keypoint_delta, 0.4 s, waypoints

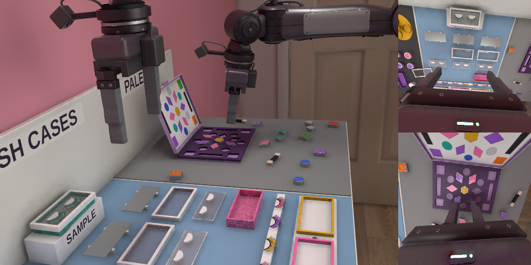R 55 317 956, -16 99 3, 9 -2 100, 29. L -99 183 566, 0 100 0, 29 0 96, 110. Base. Camera 391, -2 35 94, 100 7 0

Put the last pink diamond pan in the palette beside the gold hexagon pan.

R556543484547502492531504492 L500500501499501499499500499 B500500500
